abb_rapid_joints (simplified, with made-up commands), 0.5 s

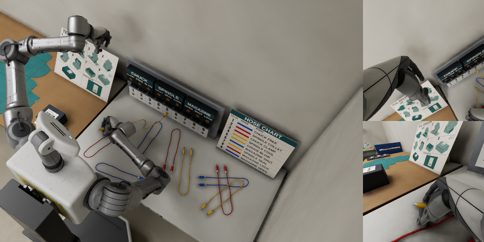R joints 40 13 -68 90 47 -38 46, 493 212 4, -41 49 -77, 76 65 0, 11, tips 17 32 121, 18 70 123, 7 47 80, -11 43 71. L joints 86 69 -46 115 79 -96 63, 630 238 526, 0 0 -100, -100 0 0, 11, tips 16 -31 122, 18 -70 124, 7 -47 80, -10 -44 72. Torso joints 773. Base. Camera -208 -598 1715, 50 23 -84, 52 -85 8
T_ROB_R: MoveAbsJ [39.9,13.2,-67.9,90.4,47.2,-38.2,46.5], v10, fine, tool0;
T_ROB_R: g_MoveTo 11.0;
T_ROB_R: Set_thumb [16.6,31.6,121.4];
T_ROB_R: Set_index [17.9,70.4,123.1];
T_ROB_R: Set_middle [7.0,47.2,80.0];
T_ROB_R: Set_ring [-10.8,43.5,71.3];
T_ROB_L: MoveAbsJ [85.9,68.5,-46.4,115.3,78.6,-96.4,63.4], v10, fine, tool0;
T_ROB_L: g_MoveTo 11.1;
T_ROB_L: Set_thumb [16.5,-31.2,122.3];
T_ROB_L: Set_index [17.9,-69.9,123.9];
T_ROB_L: Set_middle [6.6,-47.0,80.4];
T_ROB_L: Set_ring [-10.4,-43.6,71.7];
Set_torso [772.9];
Set_base [0.0,0.0,0.0];

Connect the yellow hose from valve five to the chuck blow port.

T_ROB_R: MoveAbsJ [39.7,13.1,-68.0,89.9,47.2,-37.8,46.2], v10, fine, tool0;
T_ROB_R: g_MoveTo 0.8;
T_ROB_R: Set_thumb [17.9,37.3,121.8];
T_ROB_R: Set_index [19.4,62.0,123.8];
T_ROB_R: Set_middle [7.0,47.1,79.4];
T_ROB_R: Set_ring [-10.8,43.6,71.1];
T_ROB_L: MoveAbsJ [85.9,68.5,-46.4,115.2,78.6,-96.4,63.3], v10, fine, tool0;
T_ROB_L: g_MoveTo 10.9;
T_ROB_L: Set_thumb [16.1,-31.1,122.3];
T_ROB_L: Set_index [17.8,-70.1,123.9];
T_ROB_L: Set_middle [6.5,-47.1,80.7];
T_ROB_L: Set_ring [-10.4,-42.9,71.2];
Set_base [0.2,0.1,0.0];
